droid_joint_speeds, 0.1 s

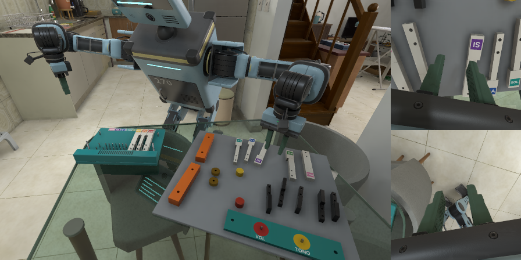R joints 141 74 -88 123 -77 102 78, 419 -352 136, -1 0 -100, -47 -88 0, 32. L joints 134 98 -89 117 -86 99 5, 370 513 83, 0 -1 -100, -24 -97 1, 32. Torso joints 258. Base. Camera 940 481 479, -77 -33 -55, -41 91 2

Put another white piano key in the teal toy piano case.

[0.00, 0.00, 0.00, 0.00, 0.00, 0.00, 0.00, 0.71, -0.10, 0.17, 0.07, -0.25, -0.12, 0.00, 0.29, 0.71, 0.000, 0.000, 0.000, 0.00]
